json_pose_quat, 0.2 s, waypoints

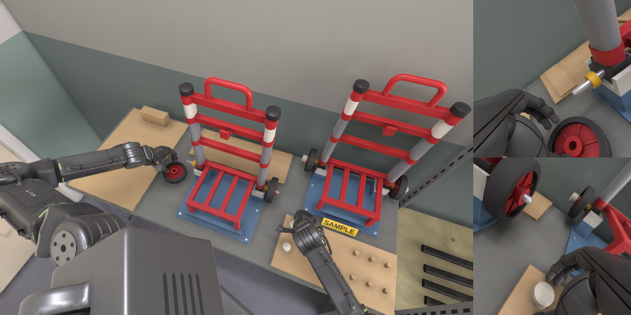R 495 -52 23, -3 13 -99, 98 21 0, 42, tips 12 12 105, 20 66 105, 5 67 105, -8 34 53, -18 33 48. L 389 447 72, 4 -13 -99, -96 -27 0, 39, tips 12 -14 104, 20 -65 106, 5 -65 105, -8 -33 55, -18 -33 50. Base. Camera 128 -75 890, 45 34 -83, 61 -79 0
{"right": {"position": [0.495, -0.052, 0.023], "rotation": [0.051, -0.626, -0.777, -0.041], "gripper": 0.042, "thumb": [0.012, 0.012, 0.105], "index": [0.020, 0.066, 0.105], "middle": [0.005, 0.067, 0.105], "ring": [-0.008, 0.034, 0.053], "little": [-0.018, 0.033, 0.048]}, "left": {"position": [0.389, 0.447, 0.072], "rotation": [0.041, 0.796, -0.601, 0.057], "gripper": 0.039, "thumb": [0.012, -0.014, 0.104], "index": [0.020, -0.065, 0.106], "middle": [0.005, -0.065, 0.105], "ring": [-0.008, -0.033, 0.055], "little": [-0.018, -0.033, 0.050]}, "base": [0.000, 0.000, 0.000]}

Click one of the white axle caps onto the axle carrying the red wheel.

{"right": {"position": [0.496, -0.052, 0.026], "rotation": [0.052, -0.626, -0.777, -0.040], "thumb": [0.012, 0.013, 0.105], "middle": [0.005, 0.068, 0.106], "ring": [-0.008, 0.034, 0.055], "little": [-0.017, 0.033, 0.050]}, "left": {"thumb": [0.012, -0.013, 0.104], "index": [0.020, -0.064, 0.106], "ring": [-0.008, -0.034, 0.055]}, "base": [0.000, 0.000, 0.001]}
